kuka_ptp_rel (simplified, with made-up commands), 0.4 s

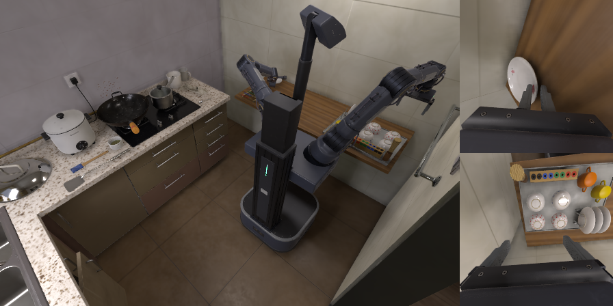R joints 2 11 -14 83 -15 72 -12, 463 -385 1017, 17 0 -98, 2 100 1, 110. L joints 63 52 46 87 66 -30 -19, 583 539 761, 60 32 -73, -65 -34 -68, 16. Torso joints 421. Base. Camera -914 -438 1782, 49 50 -72, 69 -73 -3

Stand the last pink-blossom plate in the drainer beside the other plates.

R: PTP_REL {A1 0.00, A2 -0.15, A3 -0.01, A4 0.12, A5 -0.01, A6 -0.02, A7 -0.03}
L: PTP_REL {A1 0.05, A2 -0.09, A3 0.02, A4 0.09, A5 0.01, A6 0.01, A7 0.01}
L: GRIP(0.0)
